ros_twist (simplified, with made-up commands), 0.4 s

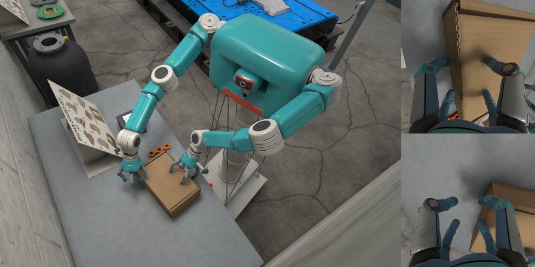R 659 -139 940, 24 17 -96, -73 68 -6, 53, tips 0 -33 123, 33 0 123, 0 33 123, -33 0 123. L 492 -9 923, 46 -7 -89, 71 62 32, 83, tips 0 48 124, 48 0 125, 0 -48 124, -52 0 125. Base. Camera 874 370 1953, -47 -37 -80, -66 75 5

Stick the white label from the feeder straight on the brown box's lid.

right_twist: {linear: {x: -0.001, y: -0.004, z: 0.006}, angular: {x: 0.00, y: 0.00, z: 0.00}}
right_gripper: {position: 0.053}
right_thumb: {thumb_x: 0.000, thumb_y: 0.000, thumb_z: 0.000}
right_index: {index_x: 0.000, index_y: 0.000, index_z: 0.000}
right_middle: {middle_x: 0.000, middle_y: 0.000, middle_z: 0.000}
right_ring: {ring_x: 0.000, ring_y: 0.000, ring_z: 0.000}
left_twist: {linear: {x: 0.000, y: 0.000, z: 0.000}, angular: {x: 0.00, y: 0.00, z: 0.00}}
left_gripper: {position: 0.099}
left_thumb: {thumb_x: 0.000, thumb_y: 0.000, thumb_z: 0.000}
left_index: {index_x: 0.000, index_y: 0.000, index_z: 0.000}
left_middle: {middle_x: 0.000, middle_y: 0.000, middle_z: 0.000}
left_ring: {ring_x: 0.000, ring_y: 0.000, ring_z: 0.000}
cmd_vel: {linear: {x: 0.000, y: 0.000}, angular: {z: 0.000}}
